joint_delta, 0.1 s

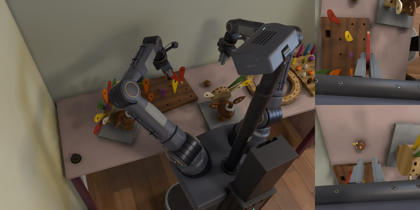R joints -1 24 -7 91 -10 64 -90, 481 -257 211, 1 14 -99, -100 1 0, 16. L joints 22 37 58 88 -28 75 125, 465 68 276, -7 -38 -92, -100 9 4, 6. Torso joints 525. Base. Camera -413 538 1318, 55 -25 -79, -42 -91 0

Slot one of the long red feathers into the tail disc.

R499500500500500500501500 L605495557584564417451494 B500500500
